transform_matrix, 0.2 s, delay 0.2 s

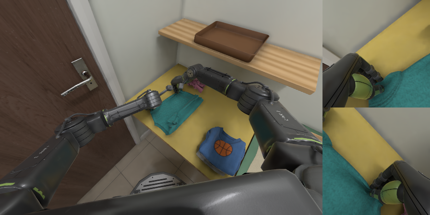R 633 -197 17, 0 -12 -99, 74 67 -8, 0, tips 15 41 125, 21 54 126, 4 50 127, -13 47 122, -28 49 109. L 536 -26 19, 6 -18 -98, -89 -46 4, 3, tips 15 -34 126, 22 -53 126, 4 -51 127, -13 -47 122, -28 -49 110. Base. Head -8 54. Camera 96 -12 604, 58 -9 -81, -15 -99 0
right matrix: -0.671 0.741 -0.004 0.633 0.736 0.666 -0.121 -0.197 -0.087 -0.084 -0.993 0.017; gripper: 0.000; thumb: 0.015 0.041 0.125; index: 0.021 0.054 0.126; middle: 0.004 0.050 0.127; ring: -0.013 0.047 0.122; little: -0.028 0.049 0.109
left matrix: 0.459 -0.887 0.056 0.536 -0.868 -0.461 -0.185 -0.026 0.190 0.036 -0.981 0.019; gripper: 0.003; thumb: 0.015 -0.034 0.126; index: 0.022 -0.053 0.126; middle: 0.004 -0.051 0.127; ring: -0.013 -0.047 0.122; little: -0.028 -0.049 0.110
base: 0.000 0.000 0.000
head: -0.148 0.937

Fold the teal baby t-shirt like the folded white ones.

right matrix: -0.673 0.740 -0.005 0.634 0.735 0.667 -0.120 -0.197 -0.085 -0.084 -0.993 0.017; thumb: 0.017 0.063 0.117; index: 0.020 0.041 0.121; middle: 0.005 0.042 0.123; ring: -0.013 0.048 0.122; little: -0.028 0.050 0.109
left matrix: 0.463 -0.885 0.054 0.534 -0.866 -0.464 -0.185 -0.027 0.189 0.039 -0.981 0.016; gripper: 0.000; thumb: 0.017 -0.061 0.117; index: 0.020 -0.042 0.121; middle: 0.004 -0.047 0.123; ring: -0.013 -0.048 0.122; little: -0.028 -0.048 0.110
head: -0.145 0.937
